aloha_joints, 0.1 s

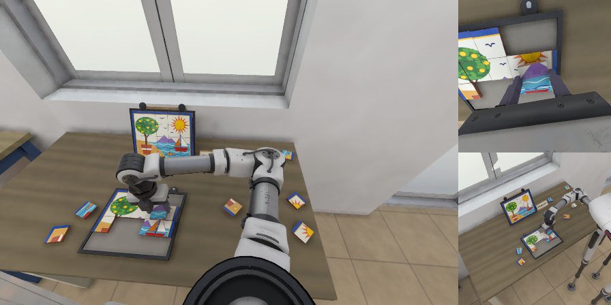R joints 6 78 -89 124 -100 98 100, 463 332 64, 1 0 -100, 29 -96 1, 54. Torso joints 640. Base. Camera 248 21 634, 68 18 -71, 26 -97 0
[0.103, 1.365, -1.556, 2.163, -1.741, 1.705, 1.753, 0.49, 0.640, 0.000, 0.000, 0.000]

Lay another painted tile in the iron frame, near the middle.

[-0.048, 1.352, -1.556, 2.097, -1.762, 1.693, 1.899, 0.41, 0.640, 0.000, 0.000, 0.000]
